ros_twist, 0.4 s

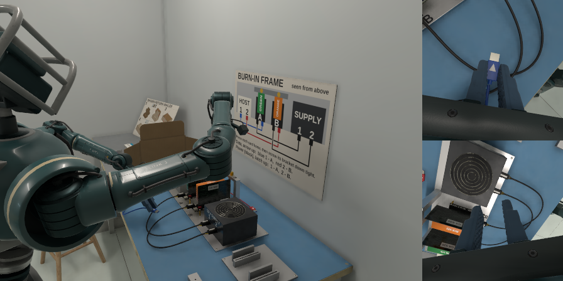R 566 -163 289, -1 -1 -100, -97 -26 1, 26. L 442 75 81, 15 -64 -75, -97 -25 2, 15. Base. Camera -122 -772 669, 69 66 -31, 69 -72 0

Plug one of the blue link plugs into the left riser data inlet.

right_twist: {linear: {x: 0.000, y: 0.000, z: 0.000}, angular: {x: 0.00, y: 0.00, z: 0.00}}
right_gripper: {position: 0.026}
left_twist: {linear: {x: 0.087, y: 0.035, z: -0.002}, angular: {x: 0.01, y: 0.00, z: 0.69}}
left_gripper: {position: 0.000}
cmd_vel: {linear: {x: 0.000, y: 0.000}, angular: {z: 0.000}}
